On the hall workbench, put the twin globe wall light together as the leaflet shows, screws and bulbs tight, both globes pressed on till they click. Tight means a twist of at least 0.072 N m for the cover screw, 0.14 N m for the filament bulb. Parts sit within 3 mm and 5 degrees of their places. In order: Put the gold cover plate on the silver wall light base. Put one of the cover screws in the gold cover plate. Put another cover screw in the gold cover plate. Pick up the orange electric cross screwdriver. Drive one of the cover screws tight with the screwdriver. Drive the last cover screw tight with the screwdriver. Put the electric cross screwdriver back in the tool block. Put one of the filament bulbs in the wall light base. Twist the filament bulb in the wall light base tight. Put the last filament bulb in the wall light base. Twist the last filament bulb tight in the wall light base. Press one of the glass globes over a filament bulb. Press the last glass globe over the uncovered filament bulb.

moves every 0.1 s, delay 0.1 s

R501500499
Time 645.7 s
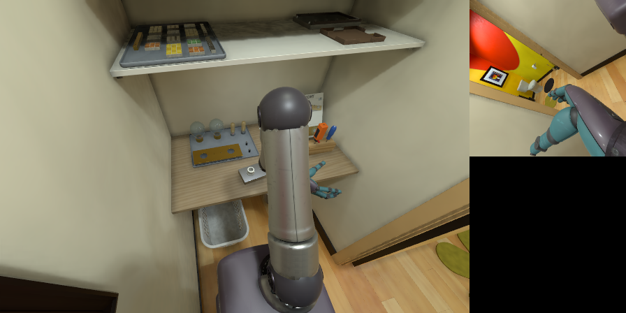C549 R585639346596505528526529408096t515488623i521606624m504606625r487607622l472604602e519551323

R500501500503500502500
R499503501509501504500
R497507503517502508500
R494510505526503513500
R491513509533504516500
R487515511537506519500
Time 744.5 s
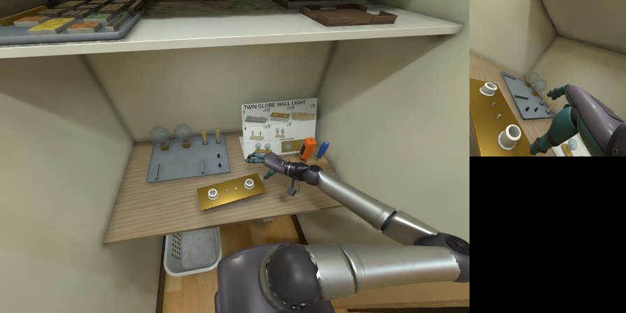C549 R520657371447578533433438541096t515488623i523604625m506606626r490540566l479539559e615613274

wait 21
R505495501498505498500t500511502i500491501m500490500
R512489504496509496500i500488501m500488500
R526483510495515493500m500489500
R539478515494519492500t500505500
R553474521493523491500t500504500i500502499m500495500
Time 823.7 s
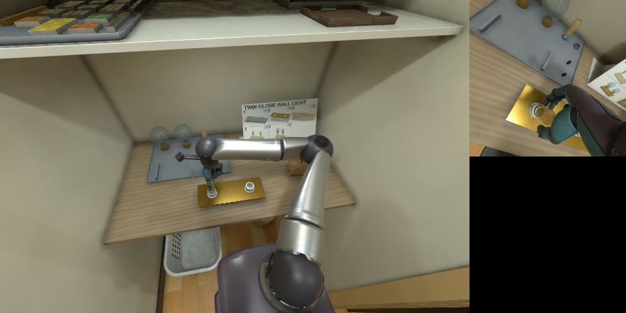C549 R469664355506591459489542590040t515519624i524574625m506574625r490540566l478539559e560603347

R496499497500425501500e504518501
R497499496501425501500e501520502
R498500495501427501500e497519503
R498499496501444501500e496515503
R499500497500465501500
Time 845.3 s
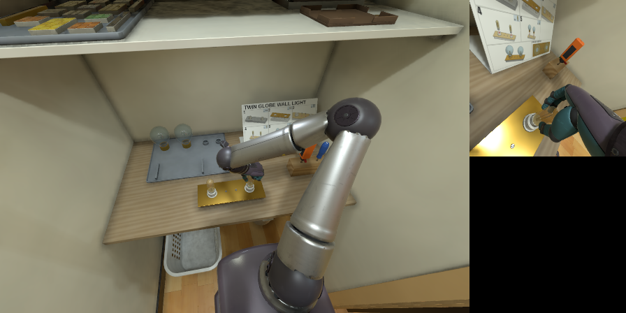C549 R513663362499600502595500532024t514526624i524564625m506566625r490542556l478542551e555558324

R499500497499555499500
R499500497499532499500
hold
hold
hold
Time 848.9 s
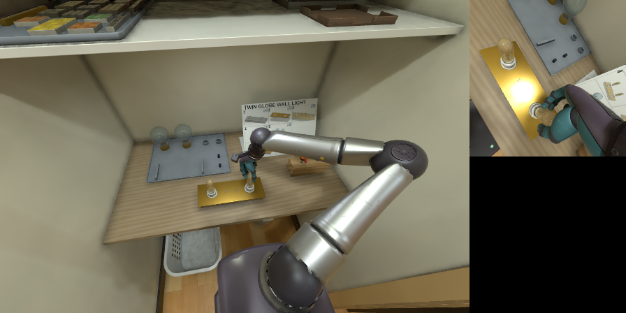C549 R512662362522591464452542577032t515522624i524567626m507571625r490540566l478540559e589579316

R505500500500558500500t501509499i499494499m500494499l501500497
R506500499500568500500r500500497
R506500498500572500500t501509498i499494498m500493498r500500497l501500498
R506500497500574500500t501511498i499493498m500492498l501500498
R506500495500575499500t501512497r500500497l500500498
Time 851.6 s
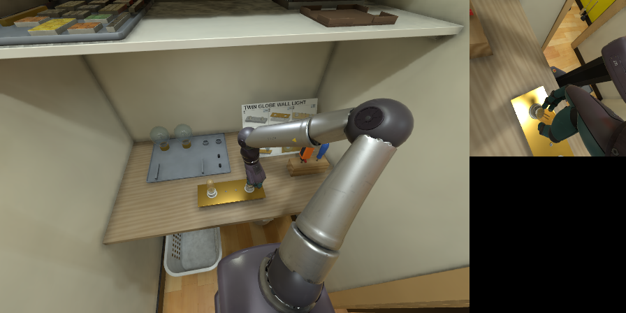C549 R514663362475591532559541430029t515524624i524567625m506570625r489542556l478542551e561553315

Ri499494498
R500500498501498501500t499506499i500497499m500497499
R498500497501496501500t501500500i500501500m500501500r500499500
R498500497501492502500t500498500i500503500m500503500
R499500498500487501500t500496500i500505500m500505500
R500499500500472501500
R502499502500453500500m500502500
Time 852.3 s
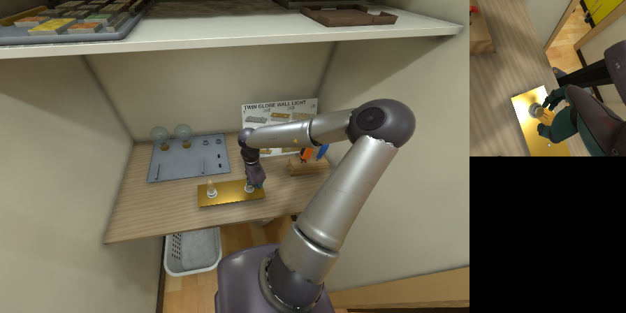C549 R513663361472591531563542435035t515521624i524570625m506572625r490542556l478542551e562553315

R502499504500437500500i500503500r500499502l500499501
R503500504500428500500r500498503
R501500505500424500500i499502500l500499501
R500500505500422500500r500500505l501499505
R499499505500422500500r500500505l501499504
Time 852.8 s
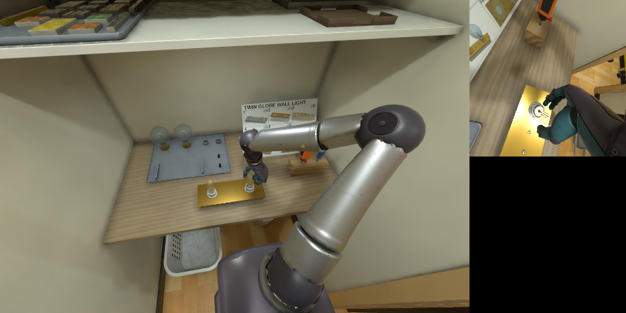C549 R513663362458591502591542497040t515519624i524574625m506574625r490540559l478540552e568556314

R498499504501422500500r500499504
R497499503501422500500r500500502l500500502
R495499502501422500500r500500502
R495499501501422500500r500500502l500500502
R495499500501422500500r500500502
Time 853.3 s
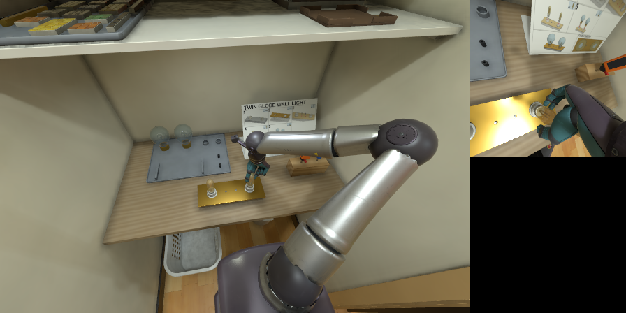C549 R513663362477590464548543577040t515519624i524574625m506575625r490540564l478539557e579564313

R495500499501421500500l501500502
R495500498501421500500
R496500498501436500500
R498499499500459500500
R499499499500480500500
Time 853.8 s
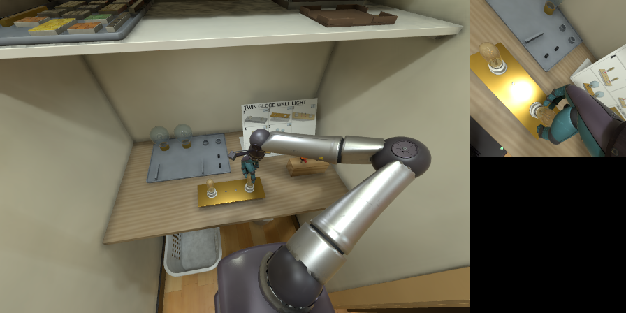C549 R512663362519591462459542581040t515519624i524574625m506574625r490540566l479539559e588578316

hold
hold
hold
Rt500501500i500499500m501499500
R500500499500502500500t500505500i500495500m501495500
R500500499500504500500m500495500
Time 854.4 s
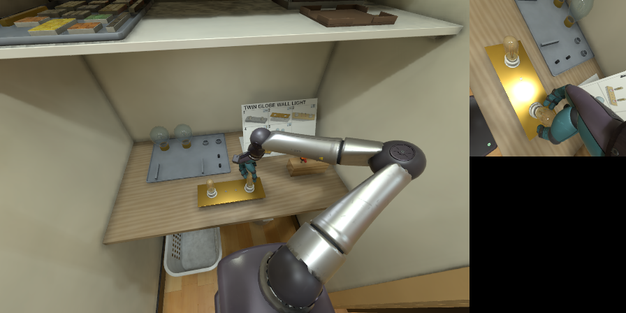C549 R512663362525591466445542572040t515519624i524574625m506574625r490540566l479539559e589580316

R500500499500506500500t500504500i500496500m500495500
R500499499500508500500t500499500i500496500m500499500
R501499499500516500500i500495500
R502500500500527500500i500495500
R504500500500544500500t501506499i500499499m500497499r500500499
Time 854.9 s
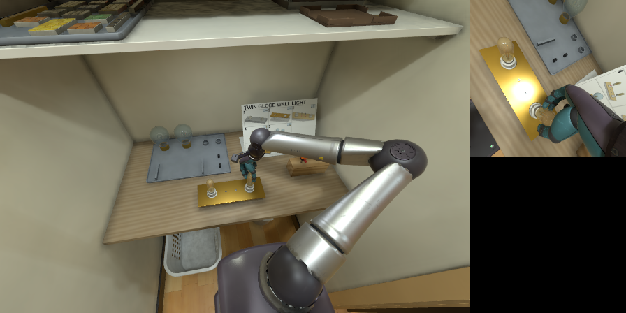C549 R512663362521591463454542578033t515521624i524568626m507571626r490540566l479539559e588578316

R505500500500558500500t501511498i499497498m500495498r500500497l500500498
R506500499500568500500t501512498i499496499m499493498e480467493
R507500498501573500500t501511498i499494499m499492498r500500497l501500497e476467494
R507500497500574499500t501512498i499493499m499491498r500500497
R506500495500575499500m500490497l501501498
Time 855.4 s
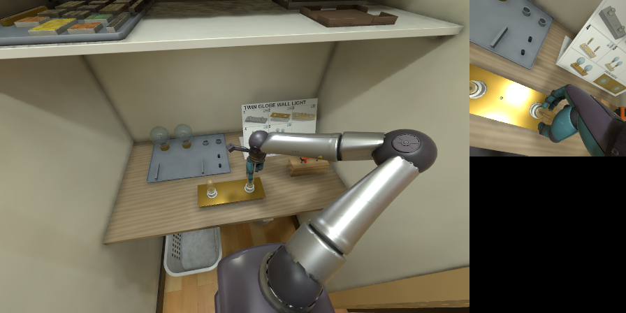C549 R512663362492591459515542589030t516525624i524568625m506571625r490540563l479539557e583568313

R505500494499575500500t500511497r500500497l500500498
R505500493500575500500l500500498
R503500492499575500500t499511497r500501497l500500498
R502500492499575500500
R500500491499575500500r500501498l500501498
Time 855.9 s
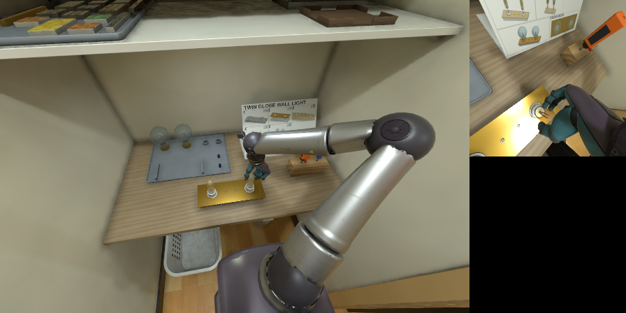C549 R513663362461591485583542536029t516525624i524567625m506571625r490540559l479540554e572558313

R499500491499574500500
R498500491499574500500r500501498
R497500492499571501500
R496500493499553501500m500491497l500501499
Rt498512497r499501499
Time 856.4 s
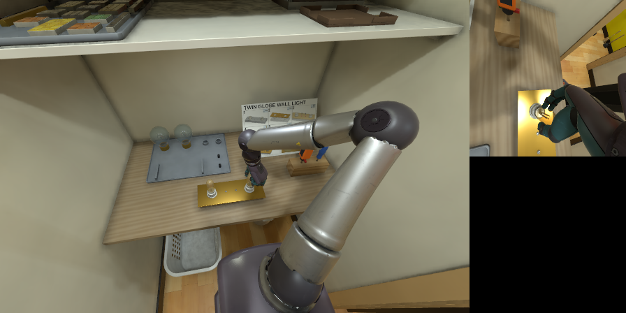C549 R513663362466591524576542450029t516524624i524567625m506570625r490541557l478541552e563554315

R497499496500513501500
hold
hold
hold
R500499499500500500500
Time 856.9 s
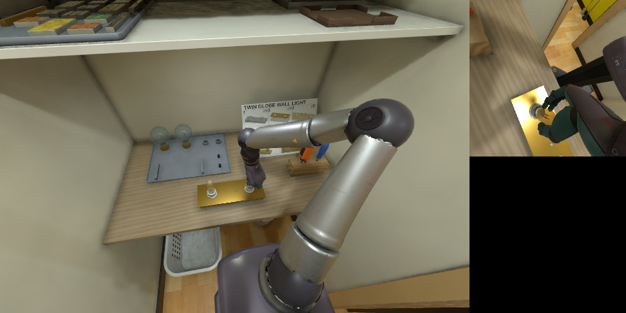C549 R513663361474591532559541431029t516524624i524567625m507570625r490542556l478542551e561553315

hold
hold
hold
R500499499500500500500
hold
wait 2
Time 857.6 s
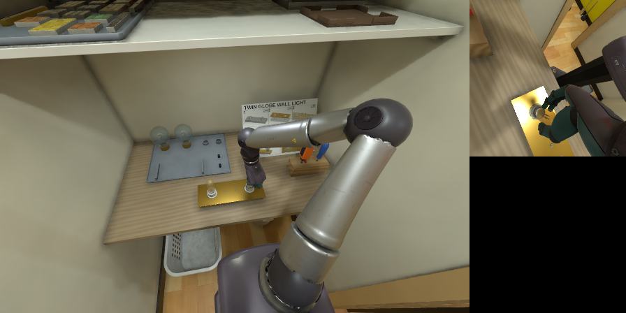C549 R514663362475591532559541430029t515524624i524566625m507570625r490542556l478542551e561553315

Rt500512498i499496499m500493498r500501500
R499499498501497501500t500506499i499498499m500497499
R498499497501494502500t500499500i500501500m500501500r500499500
R498499497500489502500t500498500i500502500m500502500r500499500
R499500498500483502500t499496500i500504500m500504500
R500500500500465501500
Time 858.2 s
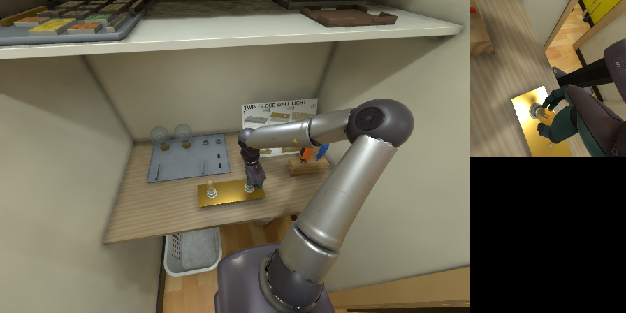C549 R513663362473591531562541433033t516522624i524568625m507571625r490542556l478542551e561553315

R502500502500447500500
R502499504500432500500t500501500
R502499505500425500500t500501500i500499500
R500500505500423500500i500502500r500500501l500499501
R499500505500422500500i500503500
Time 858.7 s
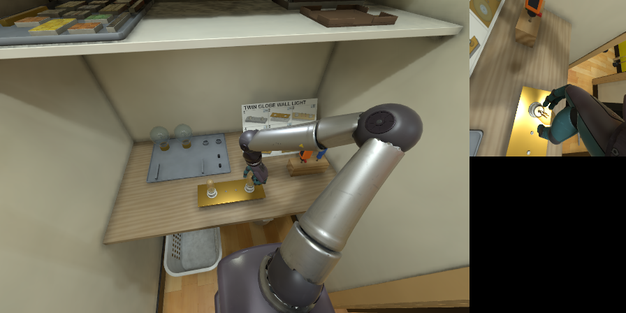C549 R513663362458591507590542486038t515520624i524572625m507574625r490542556l478542551e567556314

R498499504501422500500r500500501
R497499503501422500500t500499500r500500503l500500501
R496499503501422500500r500499503l501499505
R496499502501422500500
R495500501501422500500r500499506
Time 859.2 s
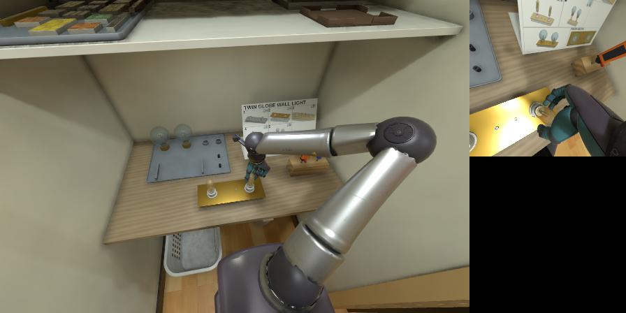C549 R513663362473590467557543570039t515520624i524575625m507574625r490541559l478541553e577562313

R495500500501422500500l500500502
R495499499501422500500l500500502
R495499498501425500500r500500502
R497499498500445500500
R499500498500467500500l501500501
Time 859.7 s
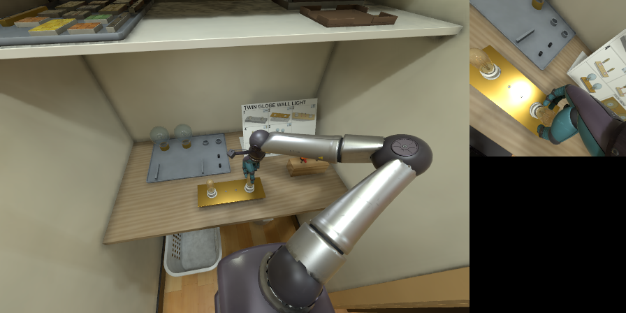C549 R512663362514591460468542585040t515520624i524575625m507574625r490540565l478540558e587576315

hold
Rl501499501
hold
hold
R500499500500502500500t500504500i499495500m500495500
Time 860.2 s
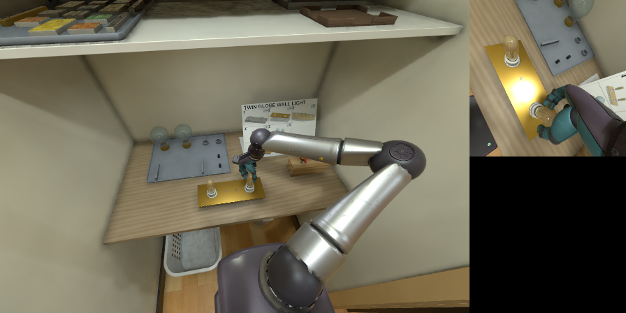C549 R512663362525591466445542572040t515520624i524575625m507574625r490540566l479539560e589580316

R500499500500504500500
R500499499500506500500t500504500i500495500m500495500
R500499499500508500500t500499500i500495500m499500500
R501500499500516500500i500495500
R502500500500527500500t501500500i500499500m500499500
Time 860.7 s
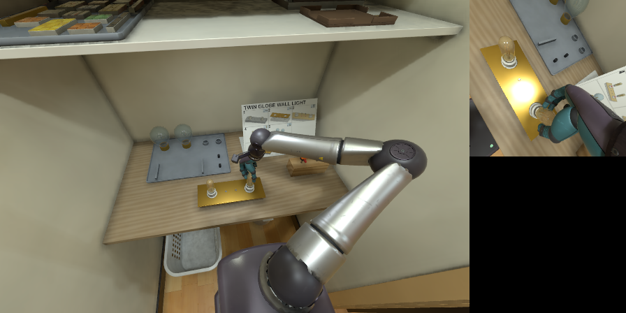C549 R512663362523591464450542576033t514522624i524569626m506571626r490540566l479539560e589579316

R503500500500544500500t501506499i500498499m500496499l500500499
R505500500501558500500t501509499i499497499m500495499r500500497l500500497e484471493
R506500499501568500500m500494498
R506500498501572500500t501509499i499496499m500493498r500500497
R506500497500574500500r500500497l501501497
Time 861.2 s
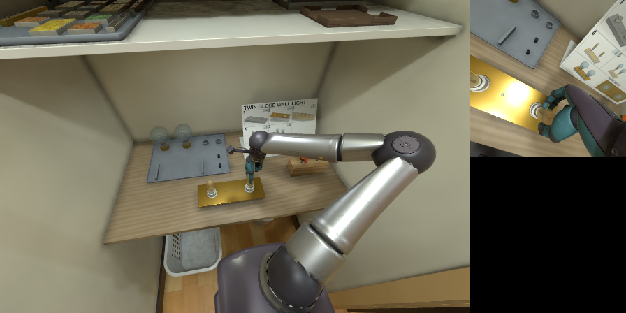C549 R512663362496591458506542591031t515524624i524568625m506571626r490540563l479539557e585571314

R506500496500575500500t500509498i499494499m500492498
R505500495499575500500t500510497m500491497r500500497
R504500493499575500500t500512497i499493498r500500497l500500498
R503500493499575500500l500500498
R502500492499575500500r500501497l500500498
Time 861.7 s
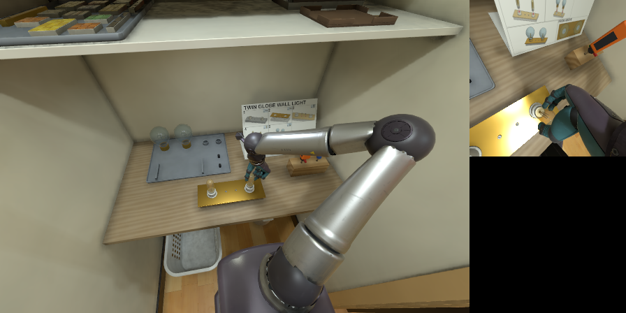C549 R513664362461591484583542536030t515524624i524567625m507571625r490540559l479540553e572558313

R500500492499575500500l500501498
R499499492499575500500
R497499492499575500500
R496499492499571500500i499494499r499502499l500501499
R497499494500552500500
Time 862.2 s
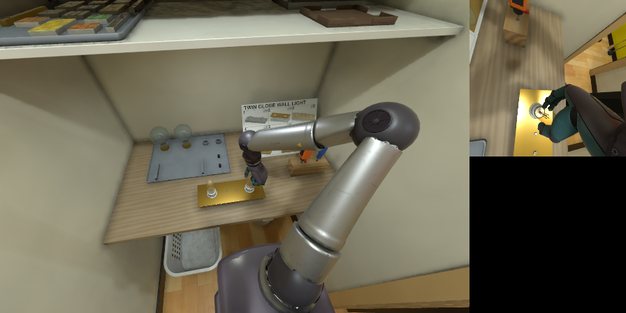C549 R513664362464591521580542457030t516524624i524567625m507571625r490541557l478541551e564555315

R497499495500531501500
R498499497500513501500
hold
hold
hold
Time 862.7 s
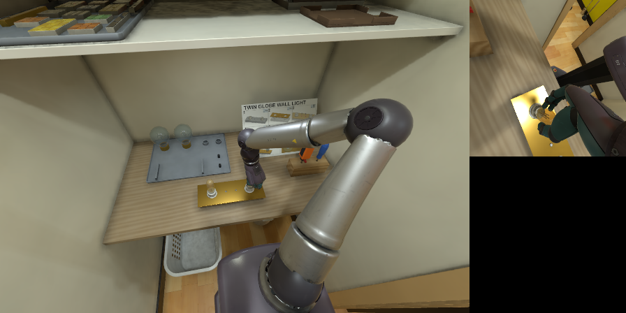C549 R513664361474591532559541431030t516524624i524567625m507570625r490542556l478542550e561553315

R500499499500500500500
hold
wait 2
R500499499500500500500
hold
hold
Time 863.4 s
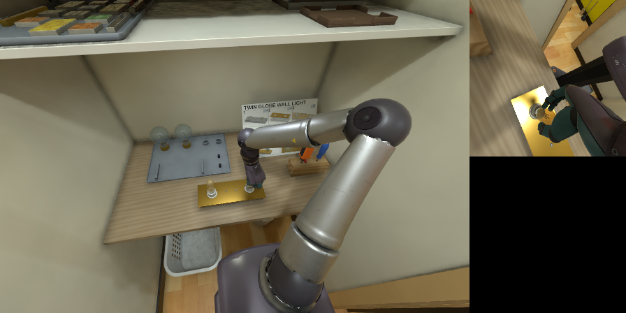C549 R514664362475591532559541430030t515524624i524567625m506570625r490542556l478542550e561553316

hold
Rt500511498r500501500
R499499498501497501500t500505499i499498499m500496499
R499500497501494502500t500499500i500501500m500501500r500499500
R499500498501490502500t500498500i500502500m500503500r500499500
R499500498500483502500t499496500i500504500m500505500
R501499500500465501500m500503500
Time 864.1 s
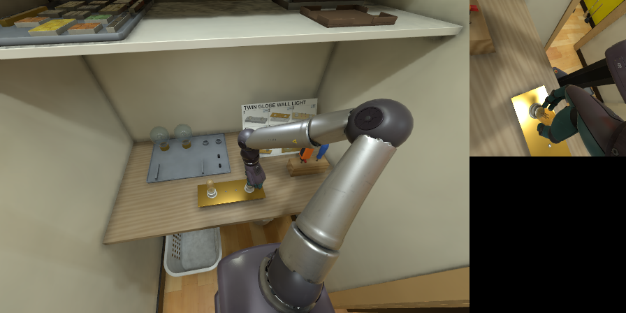C549 R513664361472591531563542435034t516522624i524569625m506572625r490542556l478542550e561553315

R502499503500446500500t500498500
R502499504500432500500t500500499
R502500505500426500500t500501500i500502500r500500501l500499501
R500500505500423500500i500502500
R499500505500422500500r500500502
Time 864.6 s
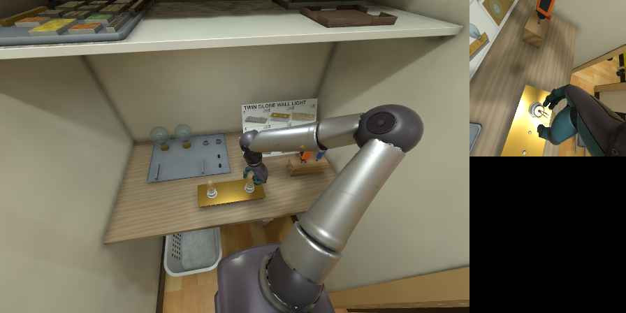C549 R513664362458591502590542495038t515520624i524573625m506574625r490542557l478541551e567556315

R499499504501422500500t500499500l501499503
R498499503501422500500r500497503
R497499503501422500500r500499506l501499506
R495499502501422500500r500499505
R495499501501422500500r500500504
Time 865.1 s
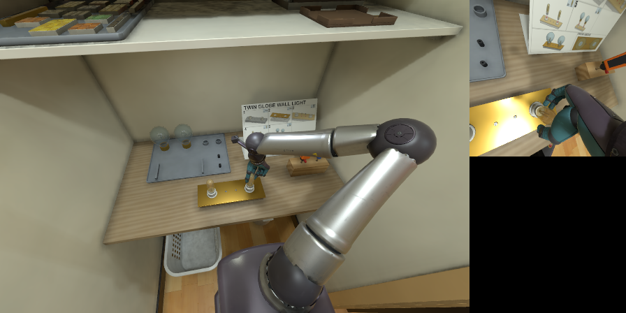C549 R513664362476590464549543576040t515519624i524574625m506574625r490540562l479539556e577562313

R495499500501422500500r500500502l500500502
R495499499501422500500r500500502
R495500498501425500500
R497500498501445500500l500500501
R498500499501467500500
